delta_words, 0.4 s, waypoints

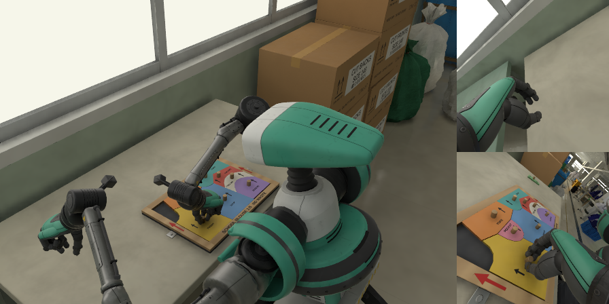R -62 856 931, -3 100 10, 57 -6 82, 8, tips 15 31 125, 24 55 126, 6 54 126, -10 43 57, -22 41 51. L -376 761 713, 1 100 -1, 93 -1 -36, 22, tips 15 -29 125, 24 -66 126, 6 -66 125, -10 -40 66, -22 -39 60. Base. Camera 891, 1 55 83, 100 -1 0

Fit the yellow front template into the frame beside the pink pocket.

R right 2 up 19 away 4 open 14t500492499i500512499m500512499r500500502l500499501 L right 0 open 1t500500500i500500500m500500500r500500500l501500499 B500500500
